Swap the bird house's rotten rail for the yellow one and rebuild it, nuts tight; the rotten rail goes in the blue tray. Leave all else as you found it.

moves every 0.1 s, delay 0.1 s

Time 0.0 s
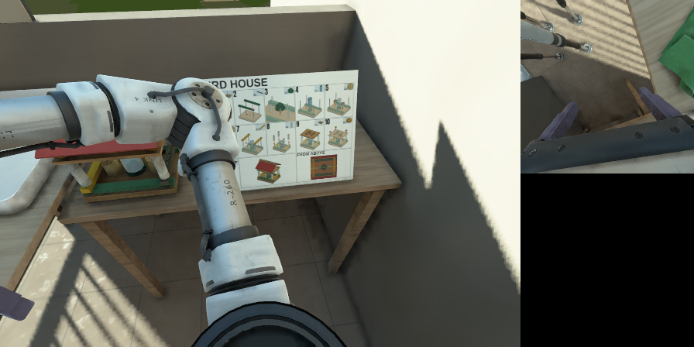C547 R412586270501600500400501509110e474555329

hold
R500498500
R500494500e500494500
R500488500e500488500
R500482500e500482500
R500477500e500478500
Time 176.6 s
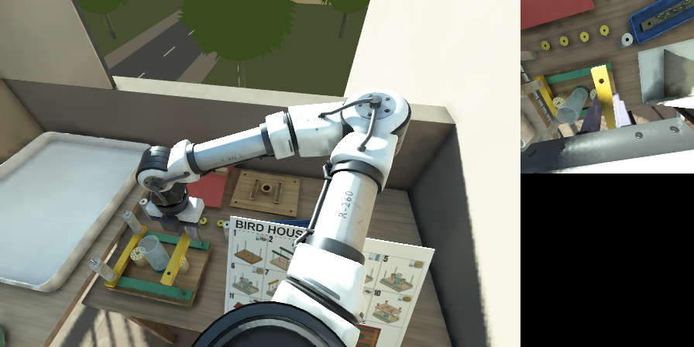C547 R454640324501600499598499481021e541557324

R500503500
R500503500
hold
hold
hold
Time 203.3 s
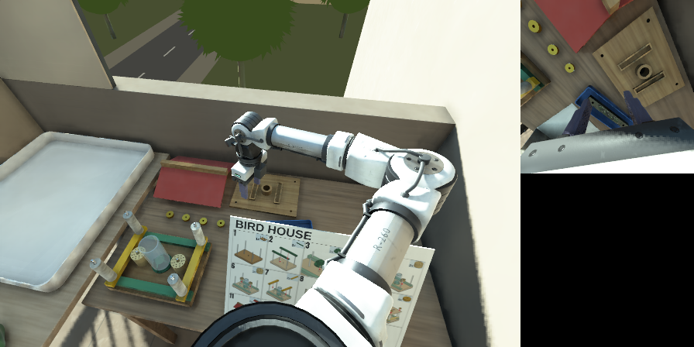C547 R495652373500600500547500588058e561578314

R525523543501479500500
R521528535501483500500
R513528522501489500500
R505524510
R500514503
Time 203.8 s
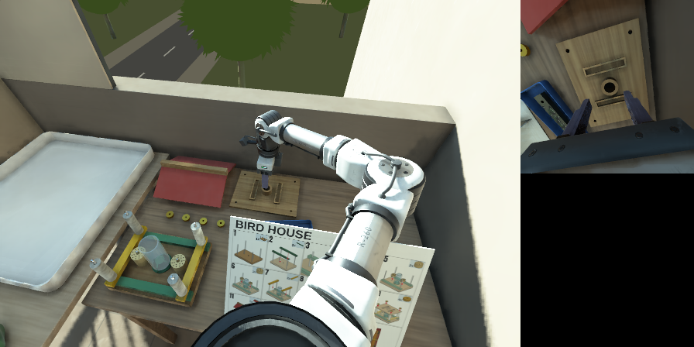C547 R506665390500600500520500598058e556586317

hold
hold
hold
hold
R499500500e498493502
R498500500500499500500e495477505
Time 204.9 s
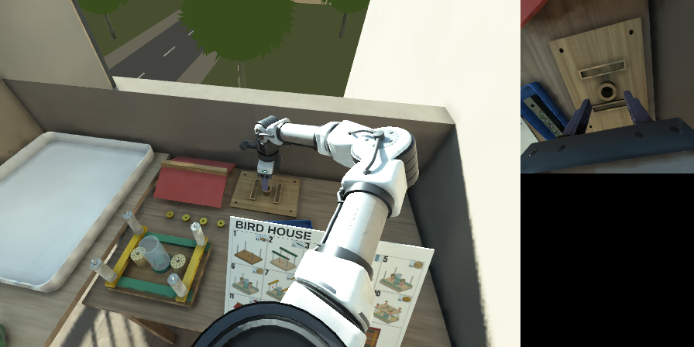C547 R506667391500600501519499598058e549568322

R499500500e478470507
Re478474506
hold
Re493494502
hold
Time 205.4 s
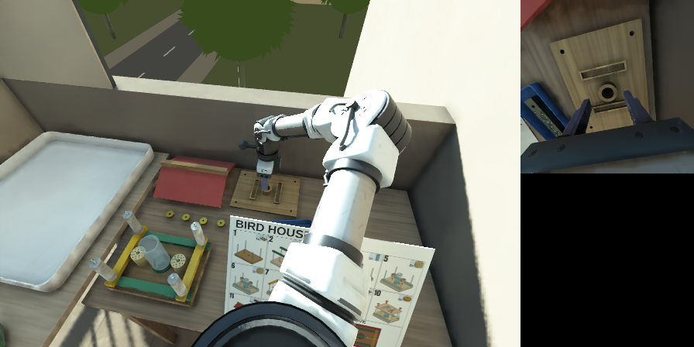C547 R506667391500600501520499598058e541557324

hold
R500501500
R500508500e503510502
R500517501e506521503
R500524501499500500500e507528503
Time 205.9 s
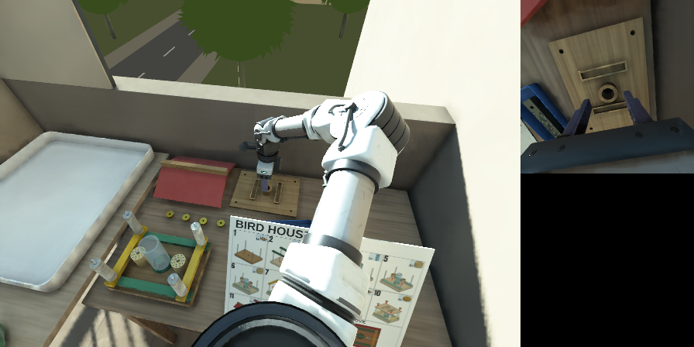C547 R505670391500600501519499598058e542561325

R500525500e505528503
R499521500e505524501
R500515500e504517500
R500508500e501509501
Re501503500
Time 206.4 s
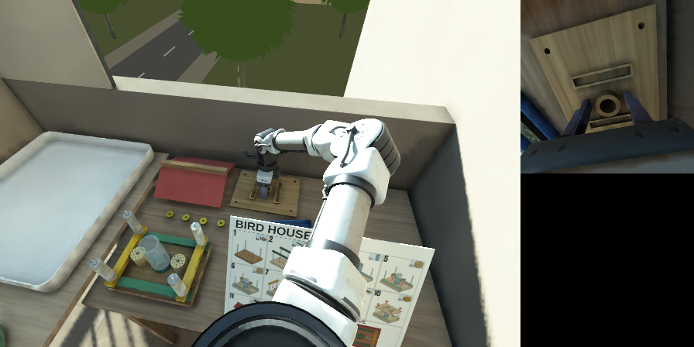C547 R505679391500600500519500598058e544571325

hold
R500500500500500500460
R500500500500500500460
R500500500500500500460
hold
hold
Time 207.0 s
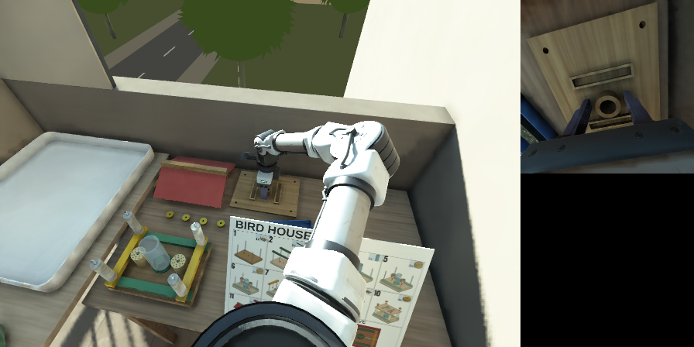C547 R505680391500600500519500598051e544572325

R500500500500500500460
R500500500500500500490
R500500500500500500490
R500500500500500500490
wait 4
R500488500
R500475500
R500459501
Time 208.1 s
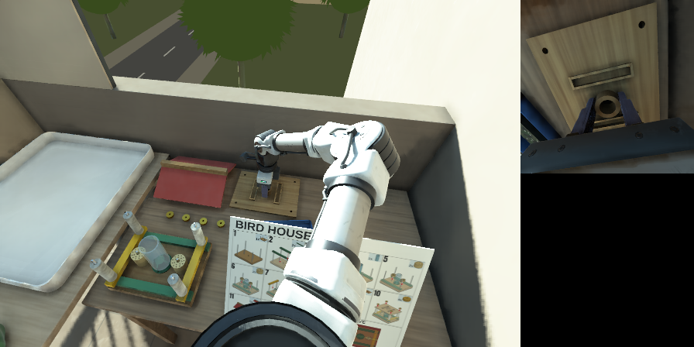C547 R505677391500600500519500598039e544568324

R500450500
R500444500
R499443499e509476488
R493444499e506480490
R485447499e502484493
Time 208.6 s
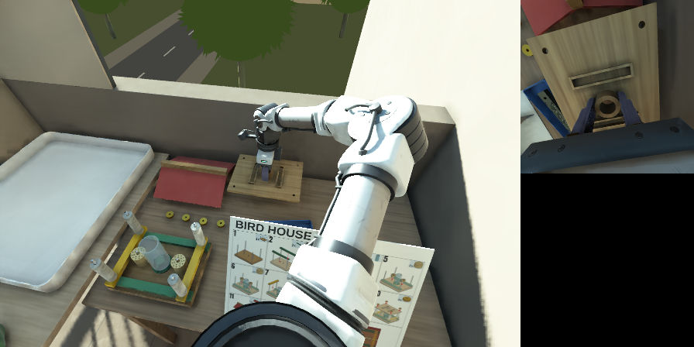C547 R505651391500600500519500598039e548555319

R471455499e494489500
R460464498
R452475495500499500500
R448482492e479501512
R448487486e482504511
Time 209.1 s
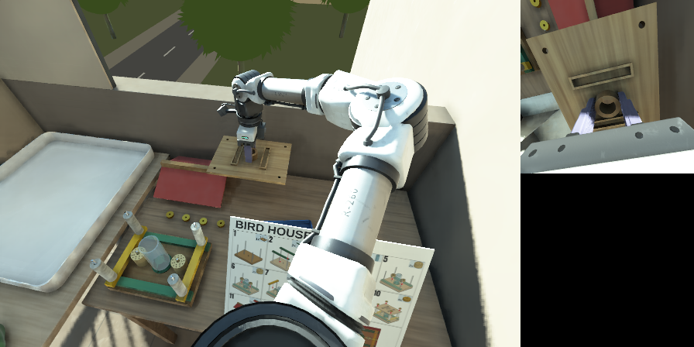C547 R487632389500600500519500598039e541551322

R450490479500500500500e483500508
R455492470e489501506
R459494463e493501504
R464497458e496499502
R468499454e498504502
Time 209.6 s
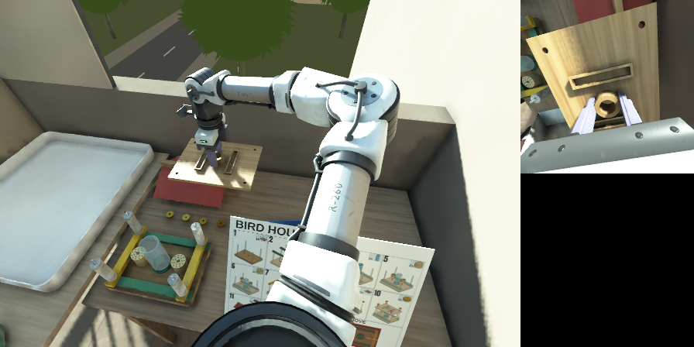C547 R463628376500600500519499598039e535551324

R470499453e498504502
R470499453e493500503
R470499453e488497504
R470500452e487507507
R470500452e485508508
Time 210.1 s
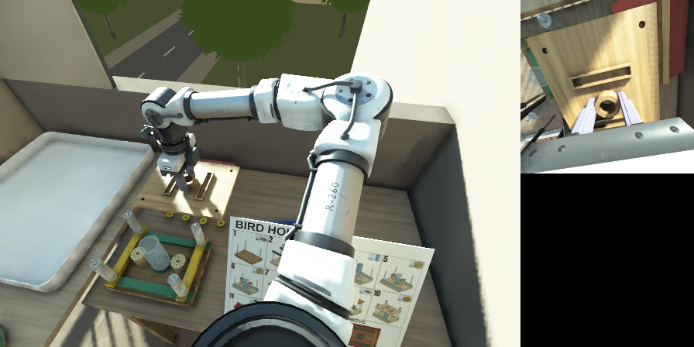C547 R447628352500600500519500598039e532552326

R470499453e480502508
R470499452
R470501453
R474507460
R480514469
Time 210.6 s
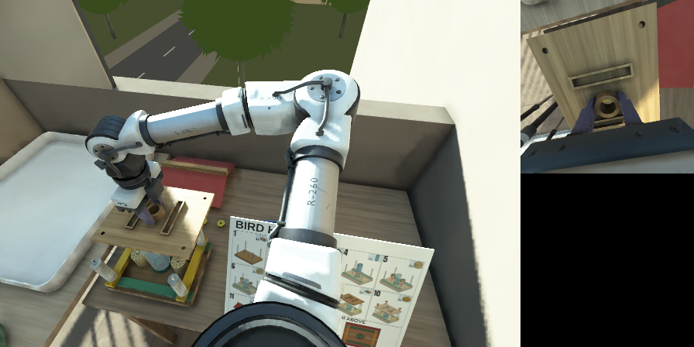C547 R432629328500600500519500598039e519552330

R489519482
R495519492
R499512498
hold
hold
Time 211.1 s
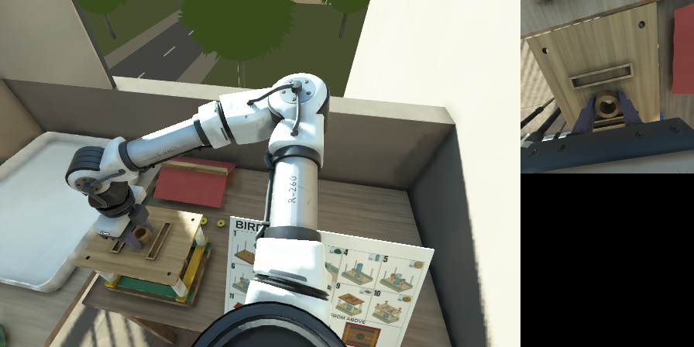C547 R428637321500600500519500598039e515555332

hold
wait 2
R500500500
R500501500
R500502500
R500502500
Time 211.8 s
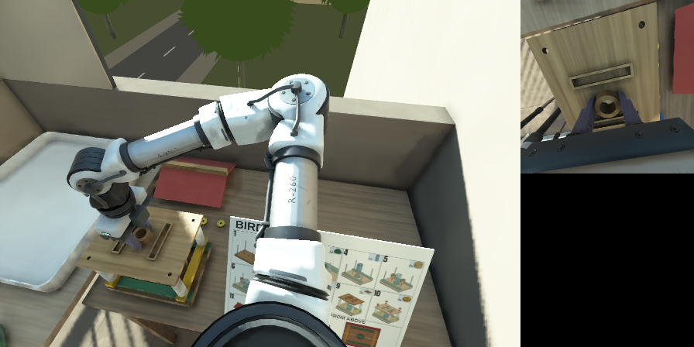C547 R428637321500600500519500598039e515555332

R500503500
R499503500
R499502500
R500502500
R501502500
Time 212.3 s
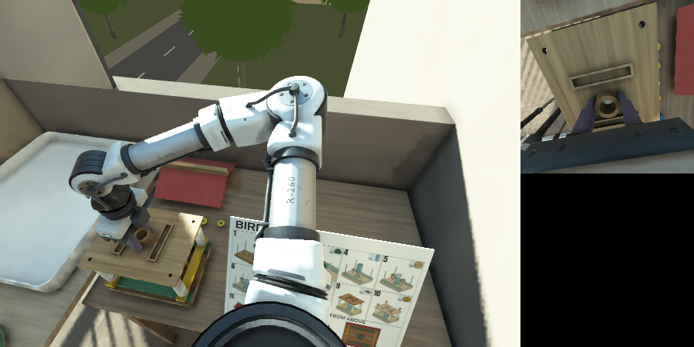C547 R428639321500600500519500598039e514556332

hold
R500500500
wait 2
R500503500
R500507500
R500508500
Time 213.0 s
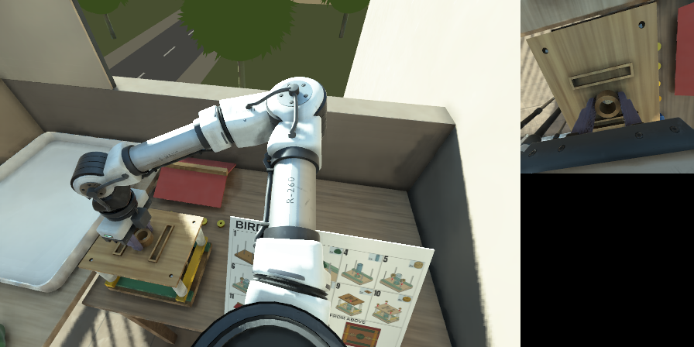C547 R428641321500600500519500598039e514557333

R500506500
hold
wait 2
R500501500500500500519
hold
hold
